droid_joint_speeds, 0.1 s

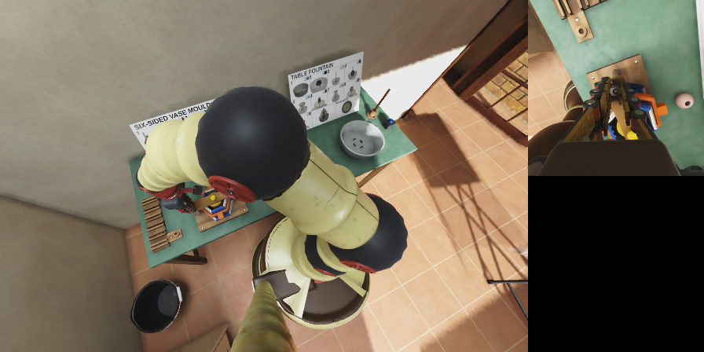R joints -55 4 35 102 -1 37 -26, 316 402 157, 2 1 -100, 99 -14 1, 16. Torso joints 255. Camera 35 182 903, 40 -11 -91, -26 -97 1

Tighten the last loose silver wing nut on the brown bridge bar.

[0.00, -0.03, 0.01, 0.03, 0.01, -0.06, 0.08, 0.95, 0.000]
